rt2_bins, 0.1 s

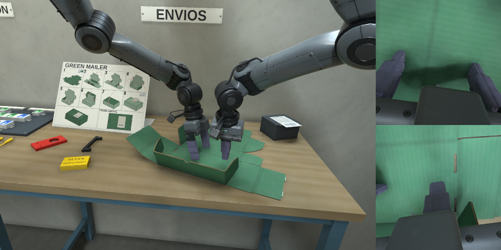R 354 -167 55, 18 0 -98, 10 -99 2, 0. L 408 -61 18, -1 -25 -97, -100 2 0, 94. Base. Camera -318 -326 435, 84 37 -38, 42 -91 3

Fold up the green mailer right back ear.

0 128 128 128 128 128 128 254 128 128 128 128 128 128 1 128 128 128
